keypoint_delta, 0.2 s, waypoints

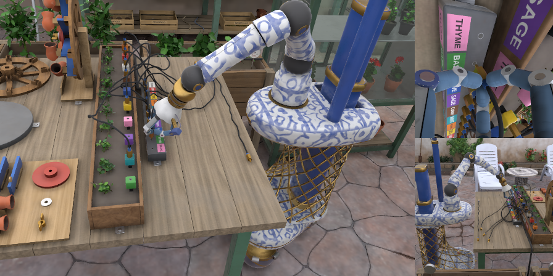R -117 735 918, -49 87 6, -86 -50 12, 9, tips 0 -11 131, 11 6 132, -12 5 133. Base. Camera 805, 6 63 77, 100 -9 0

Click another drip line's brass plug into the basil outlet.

R501501500492495502507504500t500506497i489494492m511495491 B500500500
